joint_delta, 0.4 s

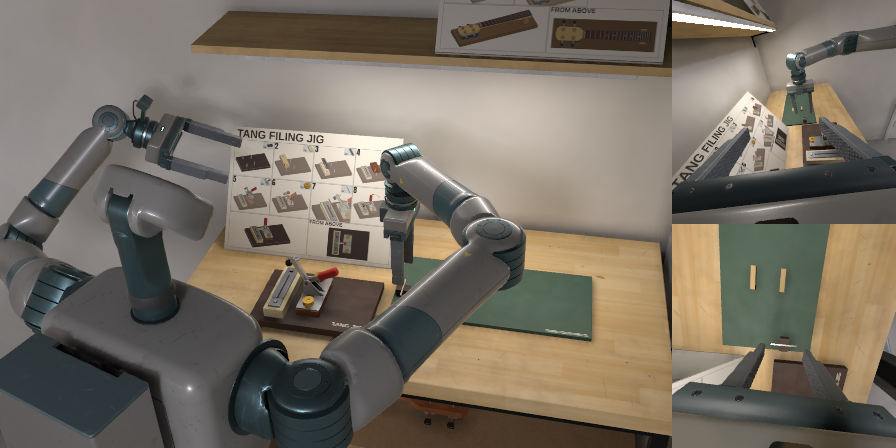R joints 92 15 -91 75 -88 90 136, 694 -45 82, 0 0 -100, -97 -24 0, 70. L joints 43 63 -12 105 118 -68 141, 609 326 304, 42 -84 -34, -90 -42 -8, 128. Torso joints 690. Base. Camera -518 -696 1114, 69 47 -55, 53 -85 -6

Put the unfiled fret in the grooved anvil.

R471499488499478474472500 B500500500
